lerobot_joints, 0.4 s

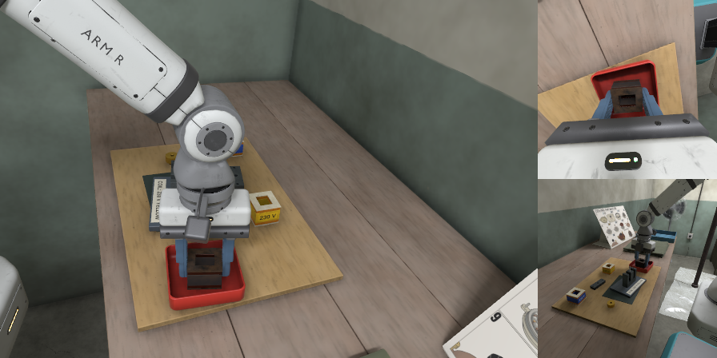R joints -11 11 123 0 46 -76, 460 76 878, 0 0 -100, -100 5 0, 48. Torso joints 378. Camera 438 -328 1305, 20 81 -56, 98 -17 10
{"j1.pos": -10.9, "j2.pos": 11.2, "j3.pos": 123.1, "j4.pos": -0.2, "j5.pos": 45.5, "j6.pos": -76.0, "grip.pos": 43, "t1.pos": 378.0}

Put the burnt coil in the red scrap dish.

{"j1.pos": -10.9, "j2.pos": 11.4, "j3.pos": 123.2, "j4.pos": -0.1, "j5.pos": 45.2, "j6.pos": -76.0, "grip.pos": 57, "t1.pos": 377.9}
